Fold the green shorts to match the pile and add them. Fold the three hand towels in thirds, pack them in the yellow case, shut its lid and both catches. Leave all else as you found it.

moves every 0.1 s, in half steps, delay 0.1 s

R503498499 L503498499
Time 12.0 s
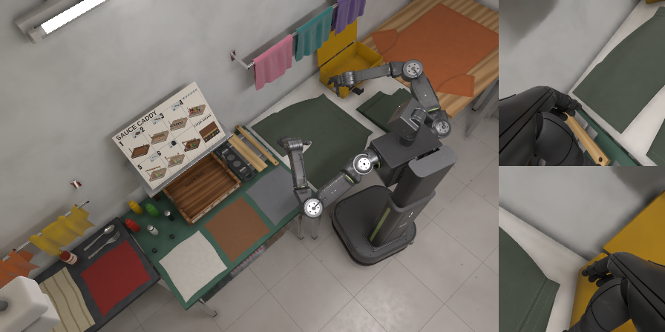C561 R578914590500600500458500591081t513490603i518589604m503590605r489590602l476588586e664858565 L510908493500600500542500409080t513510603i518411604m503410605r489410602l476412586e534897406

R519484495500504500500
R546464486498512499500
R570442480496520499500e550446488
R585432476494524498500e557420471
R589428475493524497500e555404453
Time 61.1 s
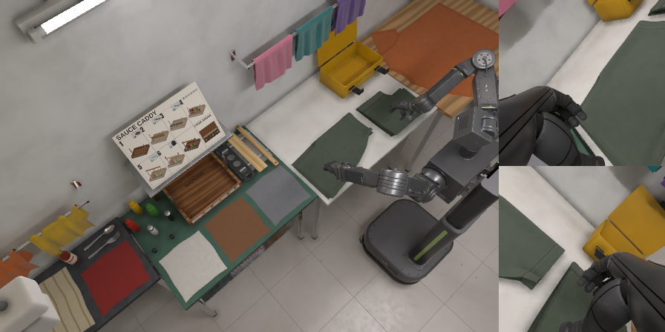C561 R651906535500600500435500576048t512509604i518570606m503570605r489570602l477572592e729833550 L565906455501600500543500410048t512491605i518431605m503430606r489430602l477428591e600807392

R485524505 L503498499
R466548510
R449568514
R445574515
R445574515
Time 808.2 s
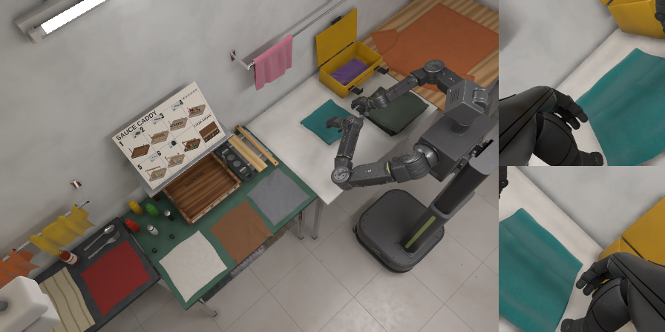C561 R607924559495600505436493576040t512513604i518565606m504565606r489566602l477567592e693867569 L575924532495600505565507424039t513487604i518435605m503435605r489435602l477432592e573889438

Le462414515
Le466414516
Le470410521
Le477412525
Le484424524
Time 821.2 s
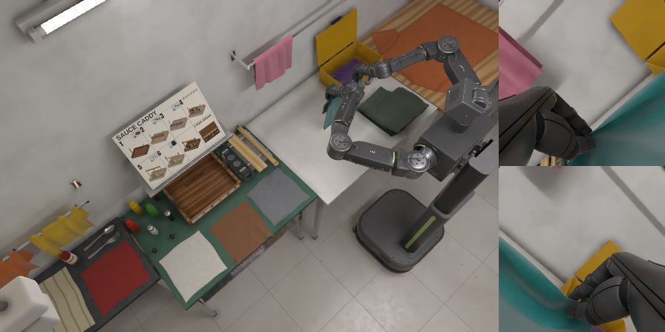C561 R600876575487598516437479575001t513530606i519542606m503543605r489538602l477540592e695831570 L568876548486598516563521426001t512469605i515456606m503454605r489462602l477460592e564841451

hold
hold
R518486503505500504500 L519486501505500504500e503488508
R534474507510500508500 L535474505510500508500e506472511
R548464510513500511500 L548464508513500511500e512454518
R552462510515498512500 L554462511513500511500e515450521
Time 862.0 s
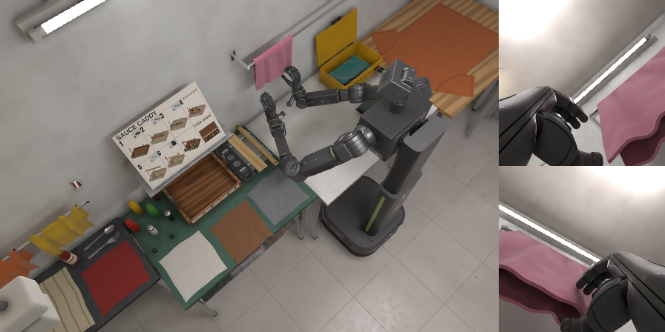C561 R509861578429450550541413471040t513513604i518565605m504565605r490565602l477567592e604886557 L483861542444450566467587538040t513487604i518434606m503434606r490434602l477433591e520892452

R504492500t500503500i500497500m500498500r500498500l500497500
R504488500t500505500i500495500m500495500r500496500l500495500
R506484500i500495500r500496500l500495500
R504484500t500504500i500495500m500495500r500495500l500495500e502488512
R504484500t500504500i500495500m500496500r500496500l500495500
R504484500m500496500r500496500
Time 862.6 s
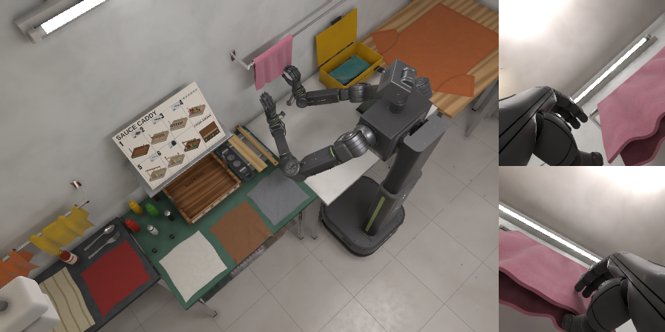C561 R509859578429450550541413471028t513519604i518559605m504559605r490560602l477561592e604885559 L483861542444450566467587538040t513487604i518434606m503434606r490434602l477433591e520892452

R504484500t500501500i500499500m499500500r500497500
R504482500t500507499i500496499m500498500r500493500l500495500e500488511
R504482500t501515496i500492498m500496499l500495500
R504484500t501520494i500489497m500494498
R504488500t499496501i500503501m500501500r500504500l500504500
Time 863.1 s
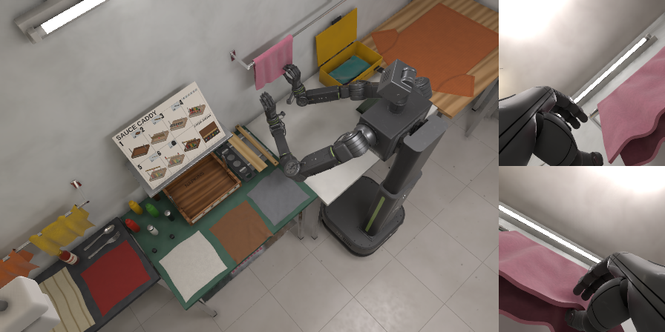C561 R509856578429450550541413471010t514530602i518551604m503555604r490552602l477554592e605884562 L483861542444450566467587538040t513487604i518434606m503434606r490434602l477433591e520892452

Rt499489503i500507502
Rt499487504i500508502
R504498500t500494502i500503501m500501501
Rt500498501i500501500
hold
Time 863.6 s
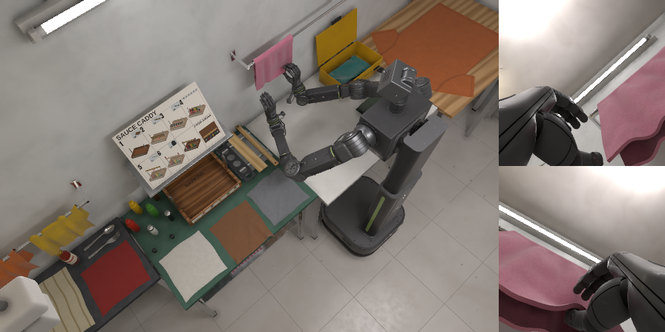C561 R509855578429450550541413471023t512521605i518557606m503557605r490557602l477558592e605884562 L483861542444450566467587538040t513487604i518434606m503434606r490434602l477433591e520892452

hold
Rt500501499
hold
hold
R508498501500502500500 L504498506
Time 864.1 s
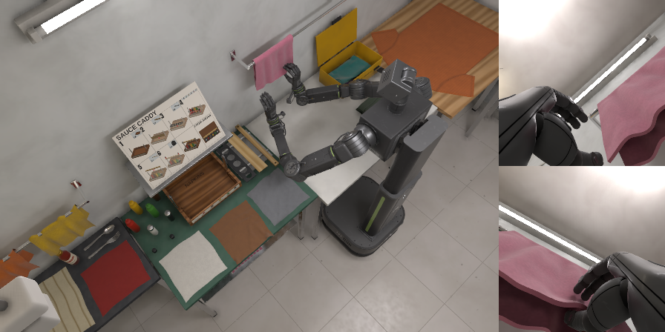C561 R509855578429450550541413471022t513523604i518557605m503557605r490557602l477559592e605884562 L483861542444450566467587538040t513487604i518434606m503434606r490434602l477433591e520892452

R510498502500504500500 L504498512e506510517
R513498505500506500500 L503496519e508514523
R513498505500506500500 L503496520e509516525
R513496505500506500500 L501496520e507512524
R514496503500508500500 L501498520
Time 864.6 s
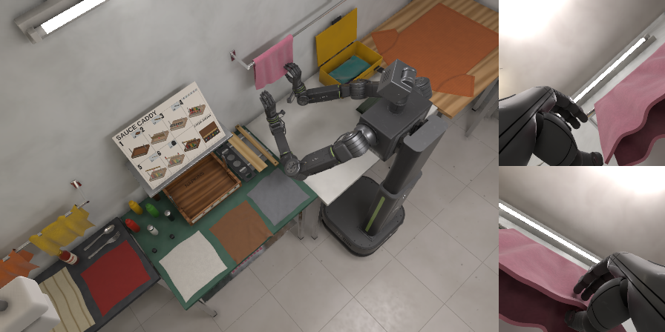C561 R510855579431450552540413470022t513523604i518557605m503557605r490557602l477559592e606885563 L483861545444450566467586538040t513487604i518434606m503434606r490434602l477433591e521894454

R514498503 L503496520
R514498503499508502500 L503496520
R515498506499508502500e502494505 L503498520
R513498505500508500500e501492509 L503498520
R513498505502506501500 L503498520
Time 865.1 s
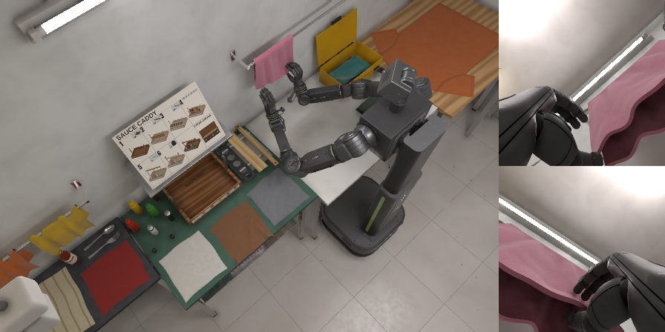C561 R513855580434450556538413468022t513523604i518557605m503557605r490557602l477559592e607885565 L482861550444450566467586538040t513487604i518434606m503434606r490434602l477433591e522895460

R513498505500506500500 L503496520
R513498505500506500500 L503496520
R514498503500508500500 L503496520
R512498503
L503498508
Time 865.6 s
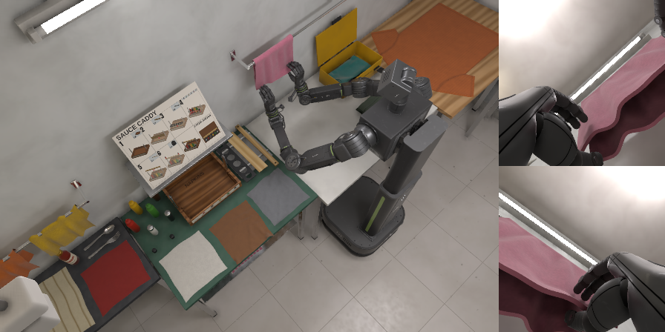C561 R515855582437450559536413466022t513523604i518557605m503557605r490557602l477559592e609886566 L482861554444450566467586538040t513487604i518434606m503434606r490434602l477433591e522895464

hold
hold
hold
hold
hold
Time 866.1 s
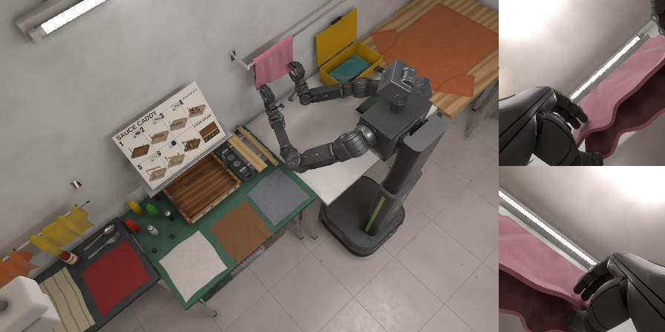C561 R515855582437450560536413466022t513523604i518557605m503557605r490557602l477559592e609886566 L482861555444450566467587538040t513487604i518434606m503434606r490434602l477433591e522895465

hold
hold
L503494499t500497500i500503500m500503500r500502500l500504500
L502488501t500494500i500506500m500506500r500505500l500506500
L502484501l500506500
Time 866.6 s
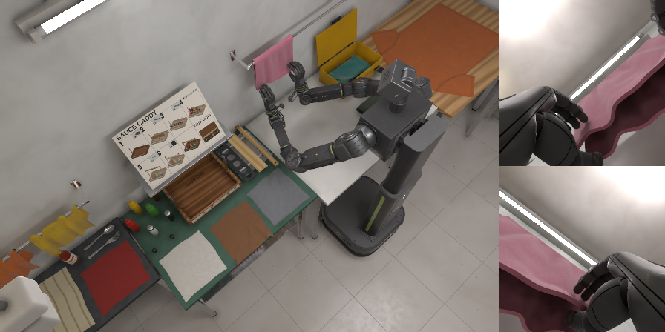C561 R515855582437450560536413466022t513523604i518557605m503557605r490557602l477559592e609886566 L482861555444450566467587538037t513485604i518436606m503436606r490435602l477435591e522895464

L502482501t500496500i500506500m500506500r500505500l500505500
L502482501t500496500i500505500m500505500r500504500
L502482501i500503500r500504500
L502482501t500495499i500503499m500502499r500508500l500506500
L502482501t501488497i500508498m500504499r500508500l500507500
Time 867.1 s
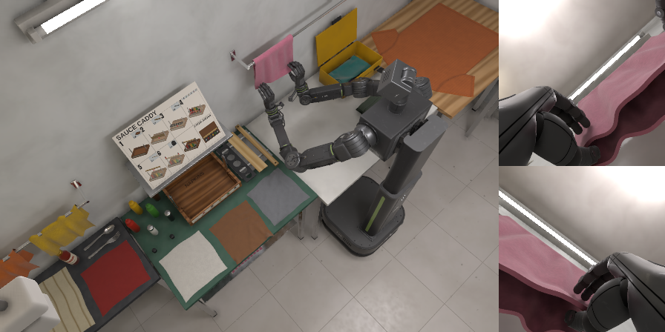C561 R515855582437450560536413466022t513523604i518557605m503557605r490557602l477559592e609886566 L481857555444450566467587538022t513479604i518444606m503444605r490442602l477441591e521894464

L502482501t501484495i500510497m500505498
L504482501t501489497i500506498r500503500
Lt500498500i500502500m500502500r500503500l500502500
Lt500504502i500499501m500500501l500502500
Lt499505502r500502500l500503500
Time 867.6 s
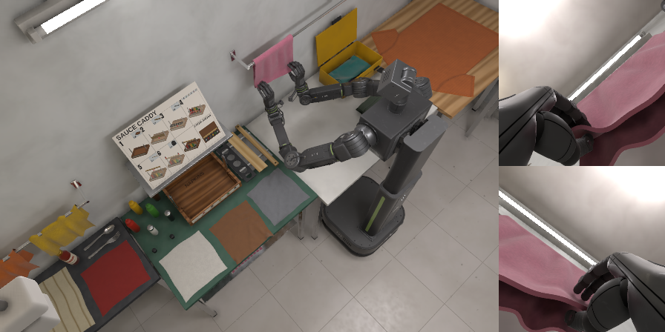C561 R515855582437450560536413466022t513523604i518557605m503557605r490557602l477559592e609886566 L481854556444450566467587538003t514466601i518451603m503449604r490450602l477448591e521893464

Lr500502500
L503498499t500503501l500502500
Lt500508502i500493501m500496501r500493500l501493500
Lr500491500
Lr500493500l500493500
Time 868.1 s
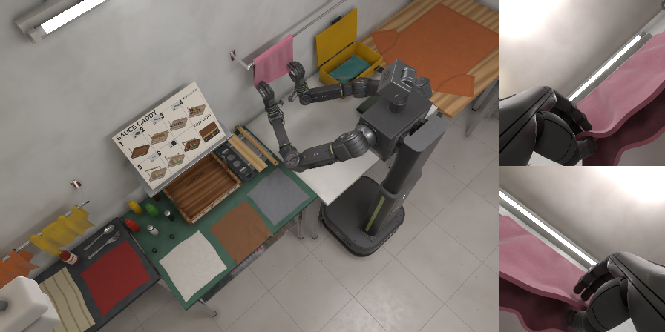C561 R515855582437450560536413466022t513523604i518557605m503557605r490557602l477559592e609886566 L481854555444450566467587538011t513472604i518449604m503447605r490451602l477450591e521893464

Lr500496500l500496500
Lm500499500
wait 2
L498498499
L492500499
L487500499
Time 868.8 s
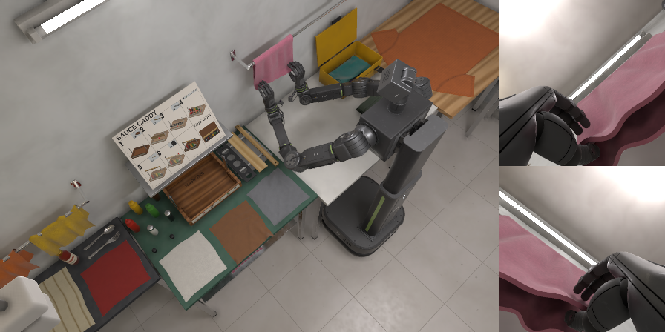C561 R515855582437450560536413466022t513523604i518557605m503557605r490557602l477559592e609886566 L481854555444450566467587538021t513478605i518444605m503444606r490443602l477442591e520893465

L487500499
L495500502
L504498506
L511498511
L513498511
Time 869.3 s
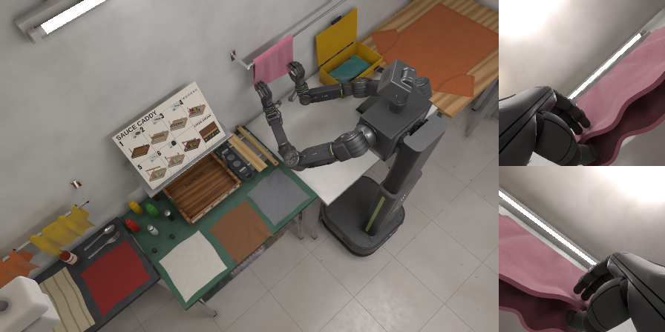C561 R515855582437450560536413466022t513523604i518557605m503557605r490557602l477559592e609886566 L479855556444450566467587538021t513478605i518444605m503444606r490443602l477442591e520892466

L512498509
hold
hold
hold
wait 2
Rt500502500i500497500m500497500r500498500l500497500 Lt500496500i500502500m500503500r500502500l500502500
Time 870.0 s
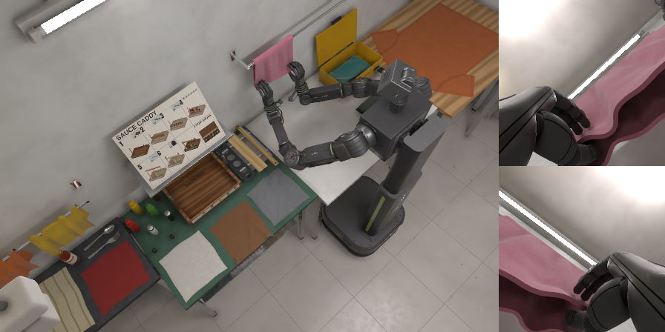C561 R515855582437450560536413466022t513523604i518557605m503557605r490557602l477559592e609886566 L480855557444450566467587538021t513478605i518444605m503444606r490443602l477442591e521892467

Rt500504500i500495500m500495500r500496500l500495500 Lt500494500i500504500m500506500r500504500l500505500
Ri500494500m500495500r500496500l500495500 Lt500494500i500505500r500504500
Rt500504500i500494500m500494500r500496500l500495500 Lt500494500i500505500m500506500r500505500l500504500
Rt500503500i500494500m500494500r500496500l500495500 Lt500494500i500505500m500506500r500505500l500504500
Rt500503501i500494500m500494500r500496500l501495500 Lt500494500i500505500m500506500r500505500l500504500
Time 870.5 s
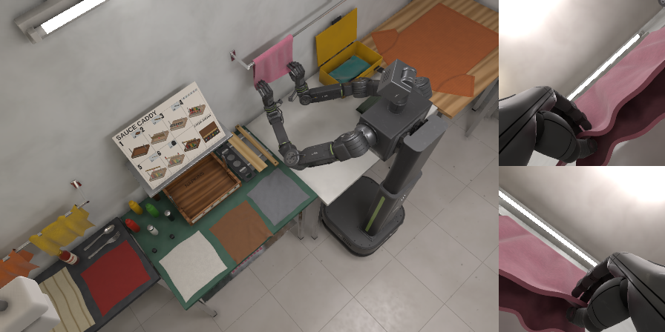C561 R515855582437450560536413466009t513528604i518549606m503549606r490551602l476551592e609886566 L480855557444450566467587538006t513470605i518450605m503452606r490450602l477448591e521892467

Rt500504501i500494500m500494500r500495500l501494500 Lt500494500i500505500m500506500r500505500l500504500
Rt500505500i500494499m500494499r500495500l500495500 Lt500494500i500505500m500506500r500505500l500504500
Rt500507499i500493498m500494499r500495500l500495500 Lt500492499i500506499m500507499r500505500l500504500
Rt500508499m500493499r500495500l500495500 Lt500493498i500508498m500507498r500505500l500505500
Rt500508498i499497499m500498499r500493500l500495500 Lt500495498r500505500l500505500
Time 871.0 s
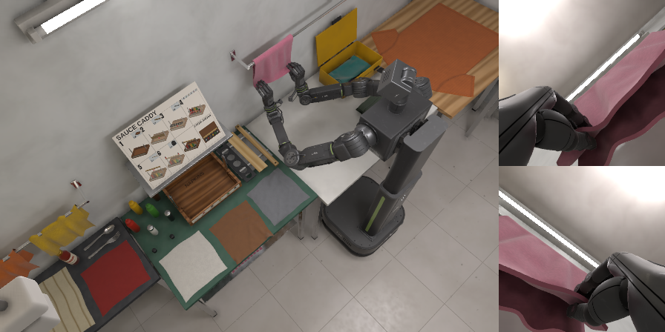C561 R515855582437450560536413466001t513529606i518543606m503543607r490544602l477543592e609886566 L480855557444450566467587538000t513468606i519454606m502456608r489457602l477455592e521892467

Rt501517494i499492497m501495497 Lt500492498i499505499m501505498r500505500l500506500
Rt502524490i498487495m501493496 Lt501482495i498506498m501506497l500504500
Rt502526489i498485494m501492496 Lt502473491i498510496m502508496
Lt503469488i499513494m502510495
Li499515494
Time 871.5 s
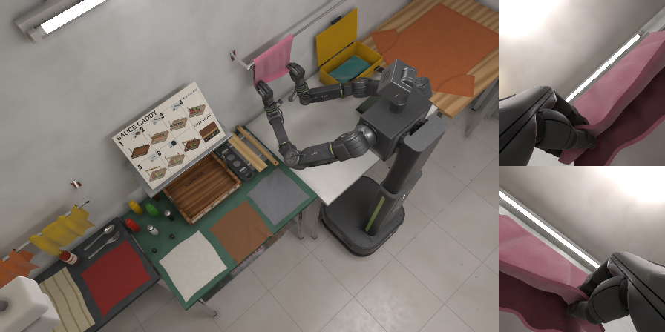C561 R515855582437450560536413466000t513531605i518542605m504542606r490538602l476540592e609886566 L480855557444450566467587538000t514466606i518453607m505457608r489462602l477460592e521892467

Li498515494
Rm500492496
hold
hold
hold
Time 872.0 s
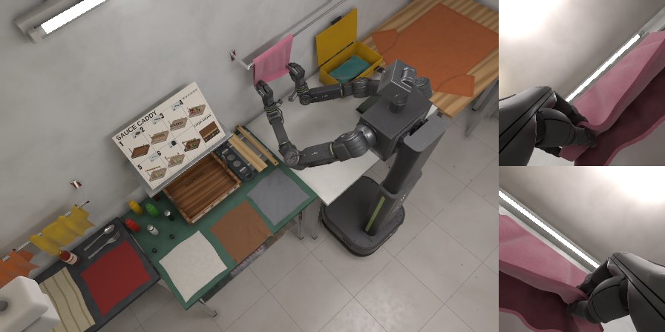C561 R515855582437450560536413466000t514532605i519542605m503540605r490538602l477540592e609886566 L480855557444450566467587538000t515466606i517453607m507457608r489462602l477460592e521892467

Rt502526489
Rm501493497
hold
Ri497486494
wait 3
R509490493498504499500 L511488487497500497500
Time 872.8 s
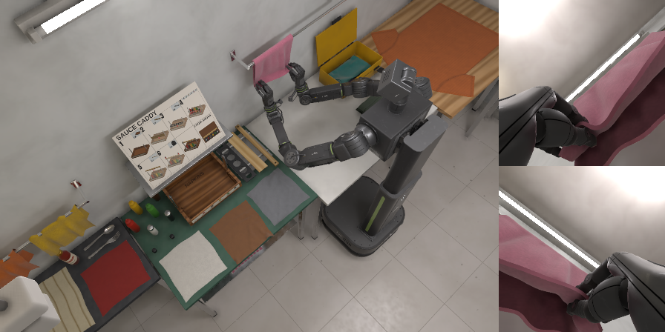C561 R515855582437450560536413466000t514532605i519542606m502539605r490538602l477540592e609886566 L480855557444450566467587538000t515466606i517453607m507457608r489462602l477460592e521892467

R514480486495508496500 L520480476495500496500
R521472480493510495500 L528472468493500495500
R521470478494512493500 L531470465493500495500
R521470478494512493500e515506510 L533470466493500495500
R521470480492512493500e513504510 L530470467491500494500
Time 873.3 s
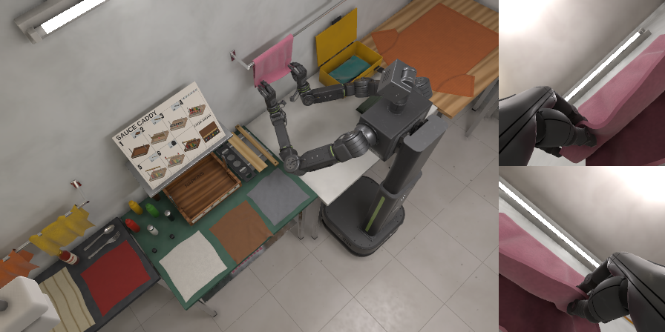C561 R517851579439454565531411467000t514532605i519542606m502539605r490538602l477540592e612888568 L484851553442455568471589535000t515466606i517453607m507457608r489462602l477460592e520893460

R520464482492508493500e511498515 L524464471492500493500
R520456482490504492500e510496517 L520456476490500492500
R517450483490502492500 L518450481490500492500
R517448485488500491500 L517448483490500492500
R517448485488500491500 L517448485488500491500
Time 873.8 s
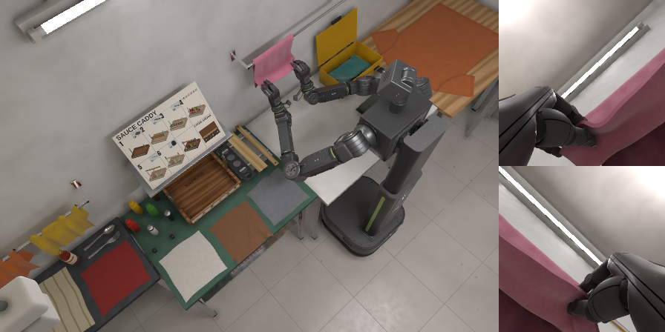C561 R521843575440463571524407472000t514532605i519542606m502539605r490538602l477540592e615888571 L488843547439463570476593528000t515466606i517453607m507457608r489462602l477460592e519891450

R517448485490500492500 L515446484488500491500
R519448484490500492500 L517446485488500491500
R517450485490500492500 L517450485490500492500
R514464491 L513464488493500495500
hold
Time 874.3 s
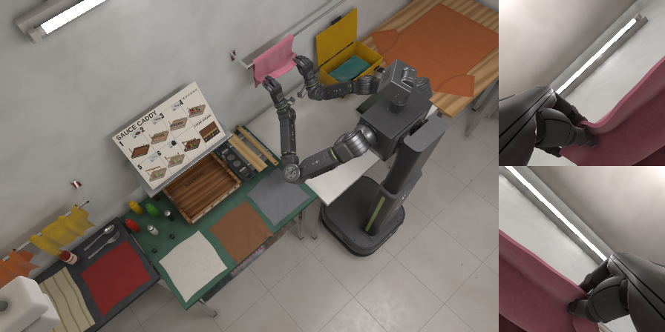C561 R523833572438473573517404480000t514532605i519542606m502539605r490538602l477540592e615888572 L490833544437473573483596520000t515466606i517453607m507457608r489462602l477460592e518888445

hold
hold
hold
hold
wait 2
B499500500
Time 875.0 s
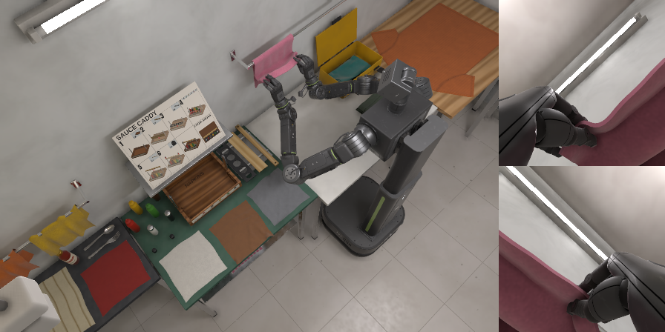C561 R524832572438473573517404480000t514532605i519542606m502539605r490538602l477540592e616888572 L490832544437474573483597520000t515466606i517453607m507457608r489462602l477460592e518887444

B493500500
B481500500
B467500500
R513492488500498500500 B455500500
B445500501
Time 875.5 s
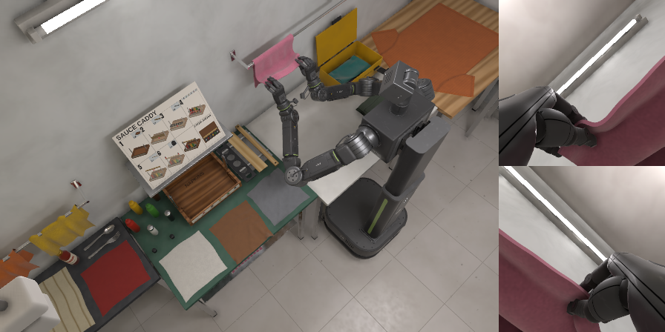C561 R529832566437474573517404480000t514532605i519542606m502539605r490538602l477540592e624888563 L496832538437474573483597520000t515466606i517453607m507457608r489462602l477460592e526887435

R506496496 B438500501
B436501501
B437501500
B441500500
B447500500
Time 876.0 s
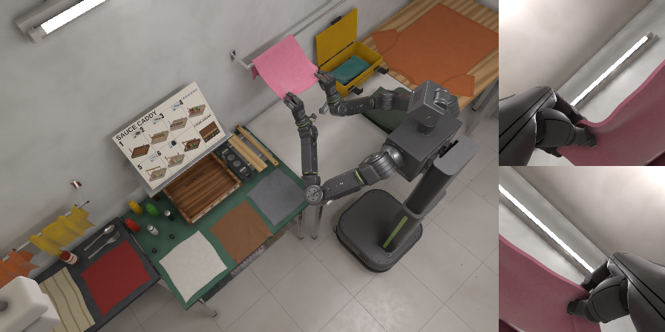C561 R550832540437474573517403480000t514532605i519542606m502539605r490538602l477540592e644888538 L517832512437474573483596520000t515466606i517453607m507457608r489462602l477460592e547887410

B458500501
B470500501
B484500500
hold
hold
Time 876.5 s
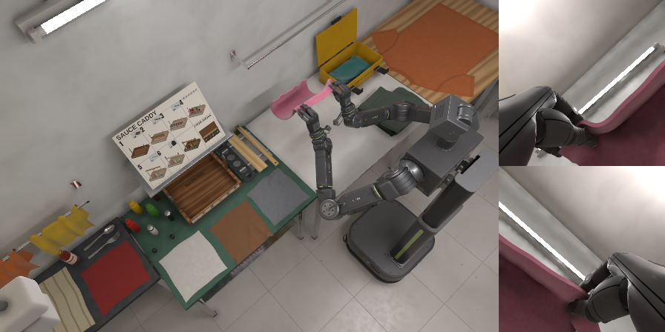C561 R562831527437474573517404480000t514532605i519542606m502539605r490538602l477540592e653888528 L529831498437473573483596520000t515466606i517453607m507457608r489462602l477460592e556887400

hold
hold
hold
hold
hold
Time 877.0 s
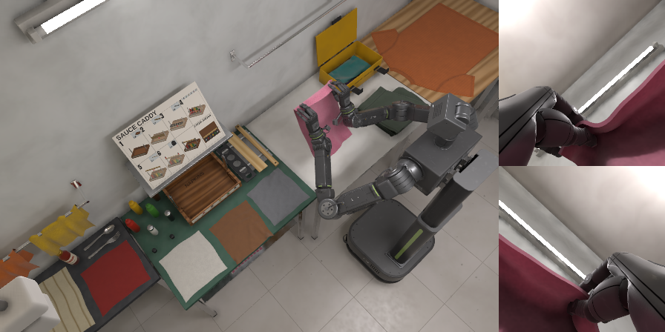C561 R561832527437474573517403480000t514532605i519542606m502539605r490538602l477540592e653888528 L528832499437474573483596520000t515466606i517453607m507457608r489462602l477460592e556887400

hold
hold
hold
hold
hold
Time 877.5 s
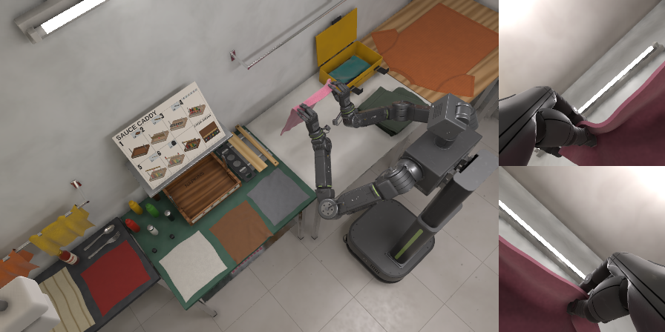C561 R561832528437474573517403480000t514532605i519542606m502539605r490538602l477540592e653888528 L528832499437474573483597520000t515466606i517453607m507457608r489462602l477460592e556887400

hold
hold
hold
hold
hold
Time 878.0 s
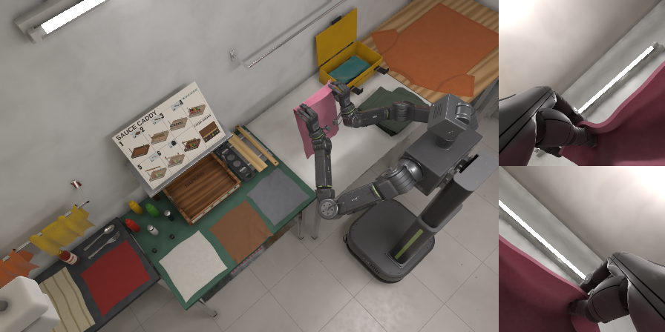C561 R561832528437474573517403480000t514532605i519542606m502539605r490538602l477540592e653888528 L528832499437474573483597520000t515466606i517453607m507457608r489462602l477460592e556887400

hold
hold
hold
hold
hold
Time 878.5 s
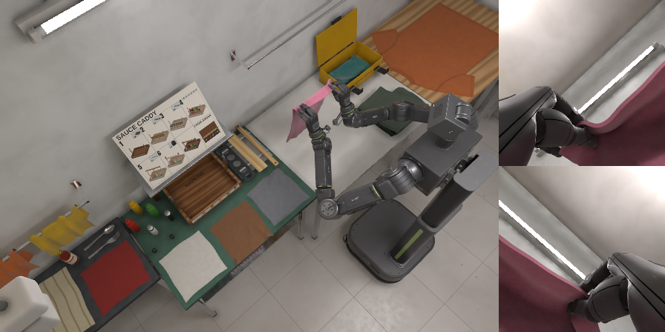C561 R561832528437474573517403480000t514532605i519542606m502539605r490538602l477540592e653888528 L528832499437474573483597520000t515466606i517453607m507457608r489462602l477460592e556887400

hold
hold
hold
hold
hold
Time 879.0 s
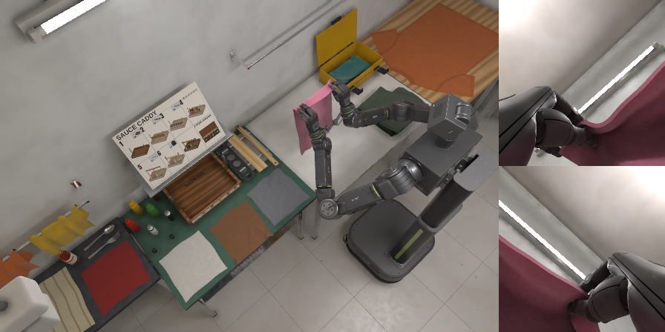C561 R561832528437474573517403480000t514532605i519542606m502539605r490538602l477540592e653888528 L528832499437474573483597520000t515466606i517453607m507457608r489462602l477460592e556887400

hold
hold
hold
hold
hold
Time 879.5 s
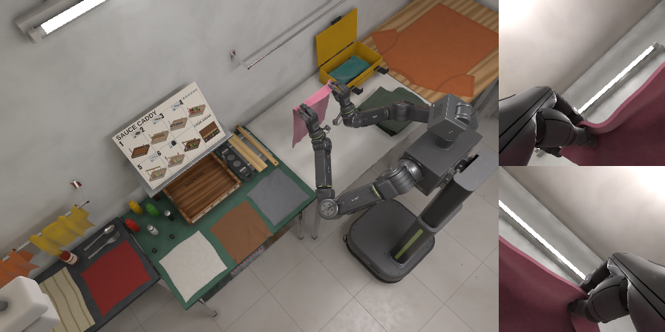C561 R561832528437474573517403480000t514532605i519542606m502539605r490538602l477540592e653888528 L528832499437474573483597520000t515466606i517453607m507457608r489462602l477460592e556887400

hold
hold
hold
hold
hold
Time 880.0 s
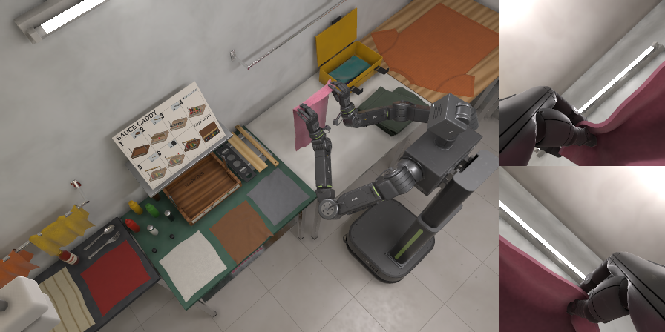C561 R561832528437474573517403480000t514532605i519542606m502539605r490538602l477540592e653888528 L528832499437474573483597520000t515466606i517453607m507457608r489462602l477460592e556887400

hold
hold
hold
hold
hold
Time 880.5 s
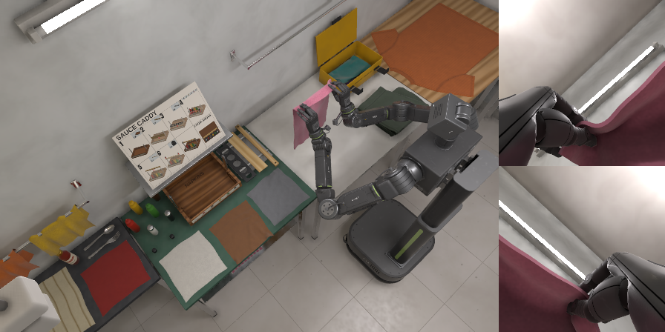C561 R561832528437474573517403480000t514532605i519542606m502539605r490538602l477540592e653888528 L528832499437474573483597520000t515466606i517453607m507457608r489462602l477460592e556887400

hold
hold
hold
hold
hold
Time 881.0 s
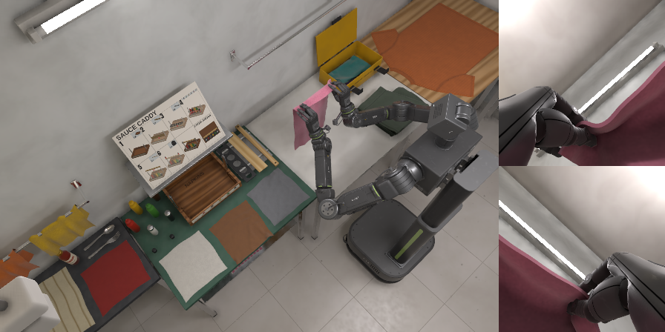C561 R561832528437474573517403480000t514532605i519542606m502539605r490538602l477540592e653888528 L528832499437474573483597520000t515466606i517453607m507457608r489462602l477460592e556887400

hold
hold
hold
hold
hold
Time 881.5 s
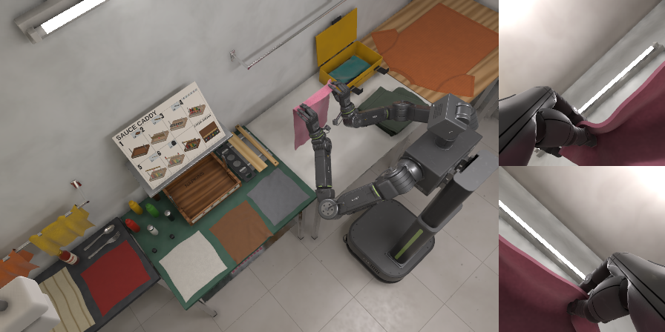C561 R561832528437474573517403480000t514532605i519542606m502539605r490538602l477540592e653888528 L528832499437474573483597520000t515466606i517453607m507457608r489462602l477460592e556887400

hold
hold
hold
hold
hold
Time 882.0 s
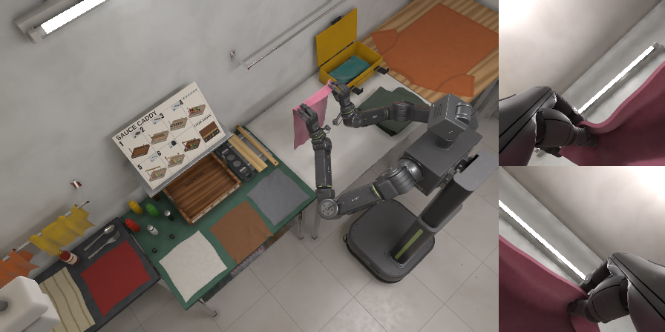C561 R561832528437474573517403480000t514532605i519542606m502539605r490538602l477540592e653888528 L528832499437474573483597520000t515466606i517453607m507457608r489462602l477460592e556887400

hold
hold
hold
hold
hold
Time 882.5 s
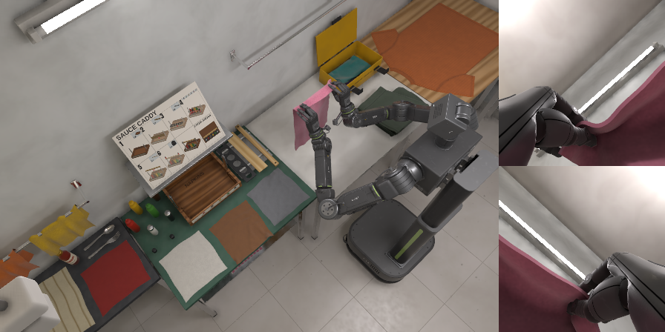C561 R561832528437474573517403480000t514532605i519542606m502539605r490538602l477540592e653888528 L528832499437474573483597520000t515466606i517453607m507457608r489462602l477460592e556887400

hold
hold
hold
hold
hold
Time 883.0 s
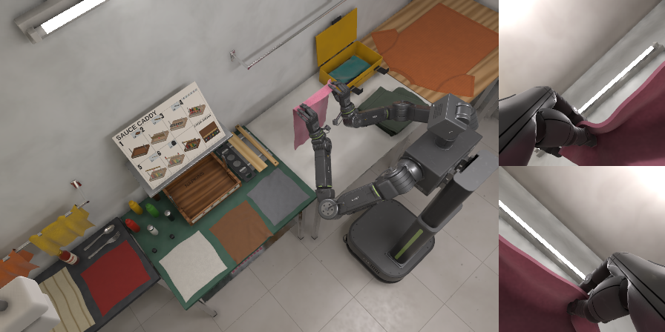C561 R561832528437474573517403480000t514532605i519542606m502539605r490538602l477540592e653888528 L528832499437474573483597520000t515466606i517453607m507457608r489462602l477460592e556887400

hold
hold
hold
hold
hold
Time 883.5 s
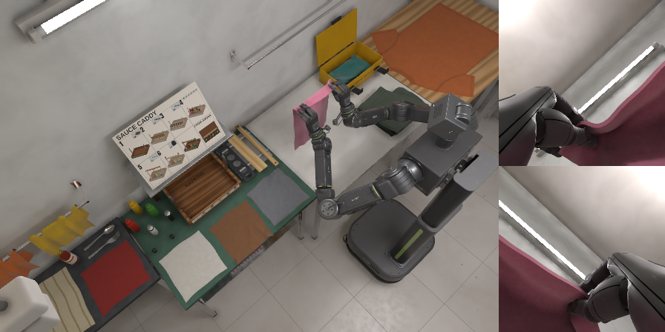C561 R561832528437474573517403480000t514532605i519542606m502539605r490538602l477540592e653888528 L528832499437474573483597520000t515466606i517453607m507457608r489462602l477460592e556887400

hold
hold
hold
hold
hold
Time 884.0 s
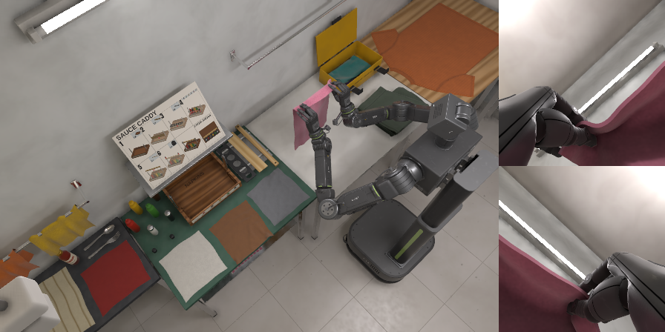C561 R561832528437474573517403480000t514532605i519542606m502539605r490538602l477540592e653888528 L528832499437474573483597520000t515466606i517453607m507457608r489462602l477460592e556887400

hold
R504498501 L504498501
R504500517497500497500 L504500517497500497500
R504504534491500494500 L505502532491500494500
R503506546488500491500 L503502546488500491500
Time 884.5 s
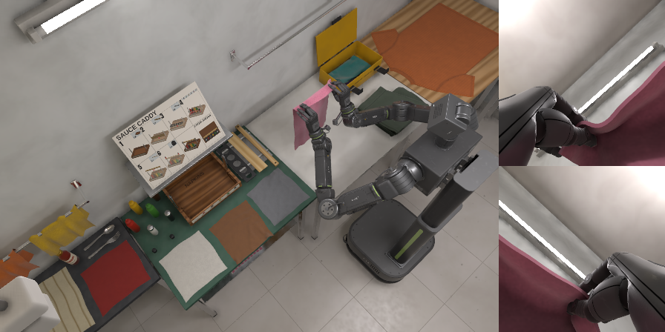C561 R561832529436475573516403481000t514532605i519542606m502539605r490538602l477540592e654888528 L528832501436475573484597519000t515466606i517453607m507457608r489462602l477460592e556888402

R503508551487500490500 L503502551487502490500
R503506551489500489500 L503502551487502490500
R503506551488502491500 L504504549487502490500
R504506549488502491500 L504504549488500491500
R504506549487502490500 L503504551489500489500
